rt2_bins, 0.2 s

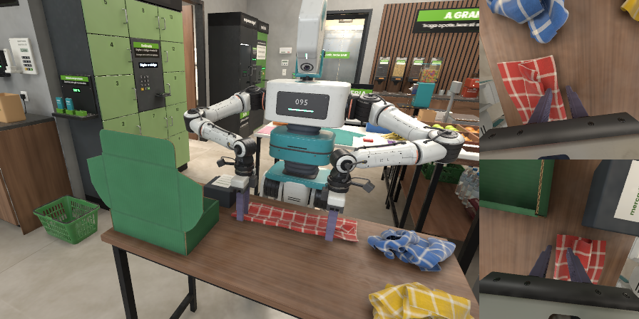R 435 -115 23, 1 0 -100, -100 -5 -1, 39. L 407 191 22, 0 0 -100, 100 6 0, 37. Base. Camera 1186 205 558, -85 -38 -36, -42 91 2

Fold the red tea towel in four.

0 128 128 127 128 128 128 178 128 128 127 128 128 128 182 128 128 128
